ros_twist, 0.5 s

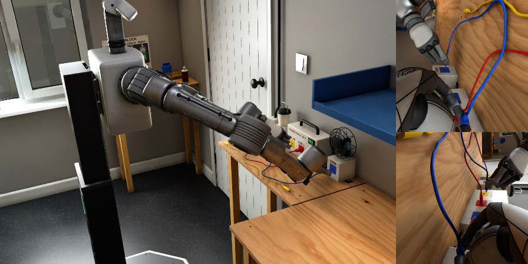R 740 -353 43, 77 0 -64, 0 100 0, 0, tips 18 41 122, 21 63 124, 7 48 67, -11 47 60. L 724 -102 60, 71 0 -71, 0 100 0, 3, tips 18 -38 122, 18 -66 124, 7 -48 67, -12 -47 60. Camera -212 -1528 845, 32 87 -38, 93 -37 -7

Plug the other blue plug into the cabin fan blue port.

right_twist: {linear: {x: 0.013, y: -0.001, z: 0.004}, angular: {x: 0.00, y: 0.00, z: 0.00}}
right_gripper: {position: 0.000}
right_thumb: {thumb_x: 0.000, thumb_y: 0.000, thumb_z: 0.000}
right_index: {index_x: 0.000, index_y: 0.000, index_z: 0.000}
right_middle: {middle_x: 0.000, middle_y: 0.000, middle_z: 0.000}
right_ring: {ring_x: 0.000, ring_y: 0.000, ring_z: 0.000}
left_twist: {linear: {x: 0.000, y: 0.000, z: 0.000}, angular: {x: 0.00, y: 0.00, z: 0.00}}
left_gripper: {position: 0.000}
left_thumb: {thumb_x: 0.000, thumb_y: 0.000, thumb_z: 0.000}
left_index: {index_x: 0.000, index_y: 0.000, index_z: 0.000}
left_middle: {middle_x: 0.000, middle_y: 0.000, middle_z: 0.000}
left_ring: {ring_x: 0.000, ring_y: 0.000, ring_z: 0.000}
